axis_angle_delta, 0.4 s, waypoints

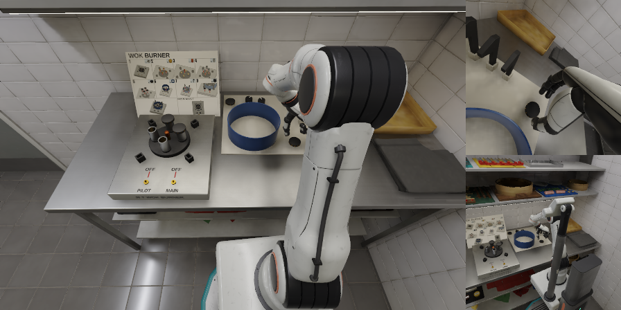R 585 -186 85, -1 1 -100, -10 -99 -1, 68, tips 21 22 177, 34 111 178, 9 111 178, -14 56 94, -30 56 84. Base. Camera 16 148 711, 60 -6 -80, -10 -100 0

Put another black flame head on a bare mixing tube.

position: 0.0 -0.2 -2.4; rotation: -0.93 -0.36 0.03 0.8; gripper: 6.8; thumb: 0.0 0.0 0.0; index: 0.0 -0.1 0.0; middle: 0.0 -0.1 0.0; ring: 0.0 -0.1 -0.1; little: 0.0 0.0 0.0
base: 0.0 0.0 0.0
